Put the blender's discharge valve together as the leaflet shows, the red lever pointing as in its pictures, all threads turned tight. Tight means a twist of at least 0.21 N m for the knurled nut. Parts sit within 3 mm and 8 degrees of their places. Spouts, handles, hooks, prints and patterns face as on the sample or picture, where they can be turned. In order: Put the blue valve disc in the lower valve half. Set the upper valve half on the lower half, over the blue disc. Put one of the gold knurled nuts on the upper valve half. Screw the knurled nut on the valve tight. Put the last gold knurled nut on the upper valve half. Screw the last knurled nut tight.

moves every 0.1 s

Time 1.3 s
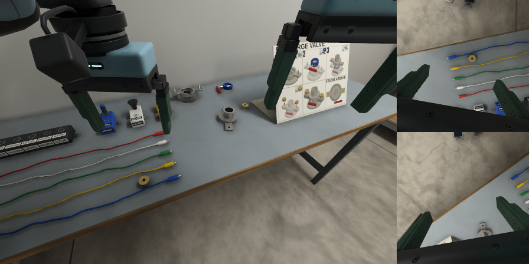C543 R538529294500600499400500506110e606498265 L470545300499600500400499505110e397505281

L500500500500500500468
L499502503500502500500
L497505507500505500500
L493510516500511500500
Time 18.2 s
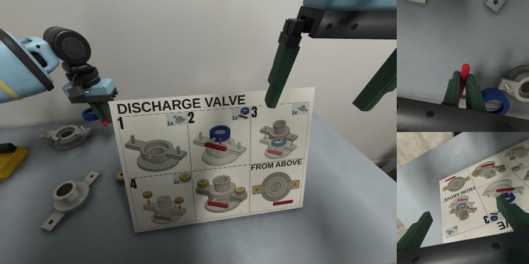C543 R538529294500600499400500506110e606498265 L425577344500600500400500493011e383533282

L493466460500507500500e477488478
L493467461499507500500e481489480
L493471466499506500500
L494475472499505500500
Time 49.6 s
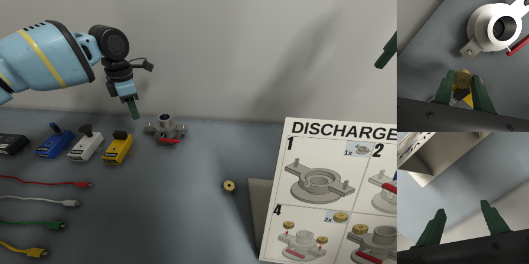C543 R595528323500600500413500549060e619507258 L444579355500600500547501412029e400529291

B503488489
B502492493
L498500500500500499500
L499500500
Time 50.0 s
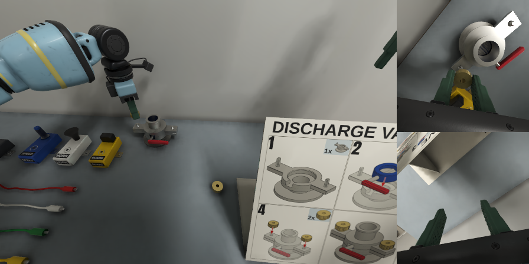C543 R595528323500600500413500549060e619508258 L444579355500600500547500412029e400529292

hold
hold
hold
hold
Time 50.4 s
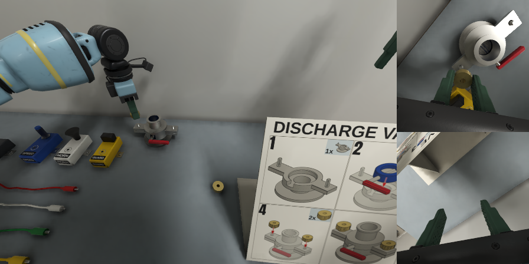C543 R595528323500600500413500549060e620507258 L444579355501600501547500412029e400529292

hold
hold
L499502500
L499504500
L498507501
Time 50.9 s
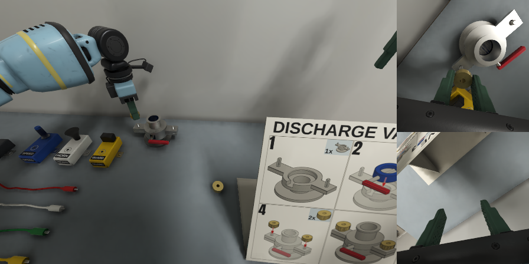C543 R595528323500600500413500549060e620507258 L444580355501600500547500412029e400530292

L498510501
L498512501
L499513500
L499512500
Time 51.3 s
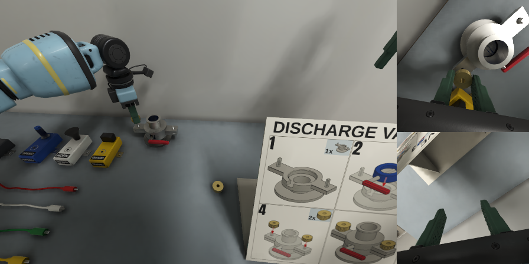C543 R595528323500600500413500549060e620507258 L443585355501600501547500412029e399532292

L500510500
L500507500
L500505500
L500503500
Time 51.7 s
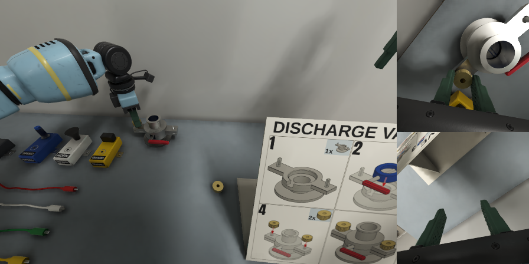C543 R595528323500600500413500549060e620507258 L443588355500600501547500412029e399534292

L500502500500502500500
L500502500500514500500
L500502500500529500500
L500502500501543500500e500501501
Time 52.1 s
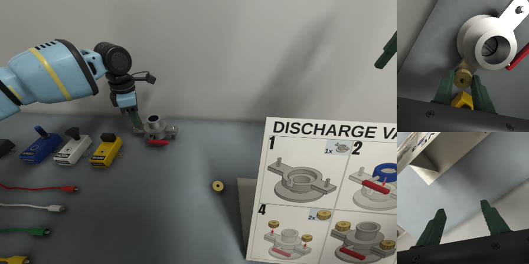C543 R595528323500600500413500549060e620508258 L443588355501600500527500404029e399535292

L499502500501551500500
L499502500501555501500e500501500
L499502500501556501500
L499502500502556500500
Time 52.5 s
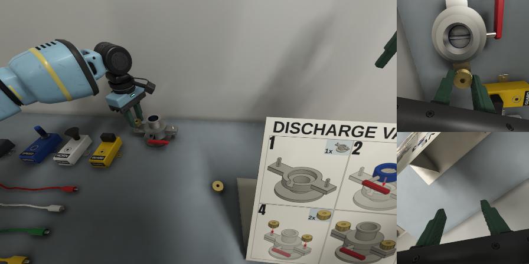C543 R595528323500600500413500549060e620507258 L443588355500600500452500412029e399535292

L499502500501556500500e499502500
L499502500501556500500
L499501500501556500500e499499499
L499501500501556501500
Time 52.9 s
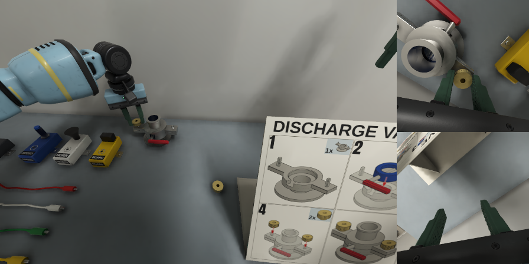C543 R595528323500600500413500549060e620507258 L443588355501600500403501476029e399535292

L499501501502555500500
L499501501502555500500
L499501501501555501500e500500500
L499501501501555501500
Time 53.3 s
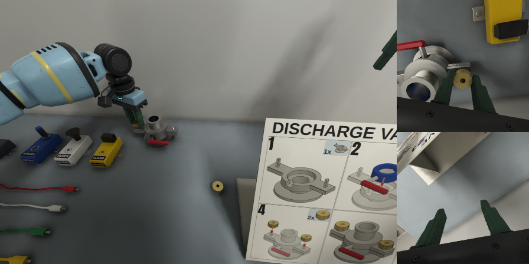C543 R595528323500600500413500549060e620508258 L443589355501600500416500554029e399536292

L499501501501556501500
L499501501501556501500e500501500
L499501501502555500500
L499501501502555500500e499500500
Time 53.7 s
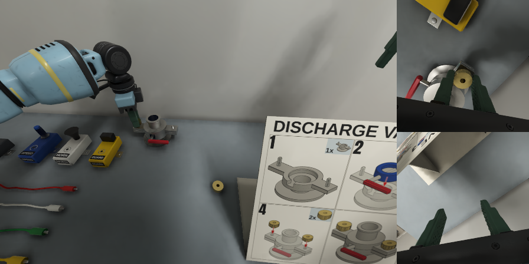C543 R595527323500600500413500549060e619507258 L443588355501600500482500598029e399536292

L500501501502556501500
L500501501502556501500e500499500
L500501501502554500500
L500501501502547500500
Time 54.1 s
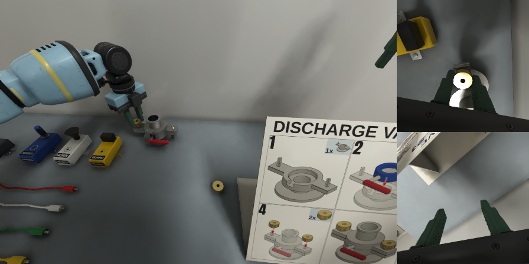C543 R595528323500600500413500549060e619507258 L443588355500600500559500581029e399536292

L500501501502537500500
L500501501501522500500
hold
hold
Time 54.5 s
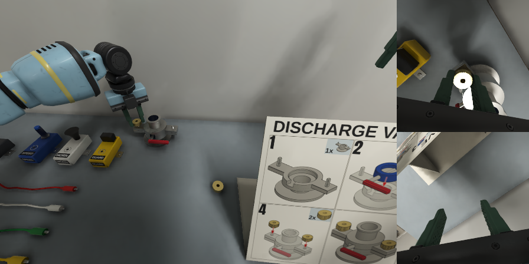C543 R595527323500600500413500549060e620507258 L443588355500600500583500555029e399537292

hold
L500501501501500500510
L500501501501500500508e498496498
hold
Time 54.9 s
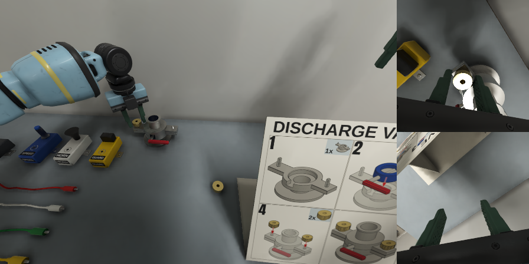C543 R595528323500600500413500549060e620508258 L443589355500600501584500555037e399537292

L500499500
L500500499500492499500
L500499500499478499500
L500500500499465500500
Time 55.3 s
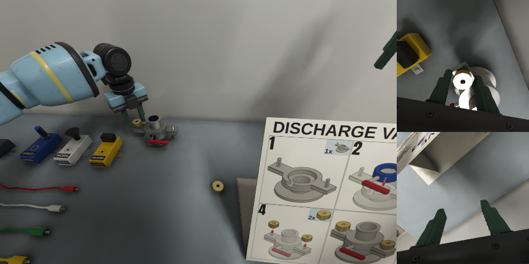C543 R595528323500600500413500549060e620508258 L443589355501600501570499572037e399537292

L501500500499456500500
L500500500499451500500e500496499
L500499500499449500500
L500499500500449500500
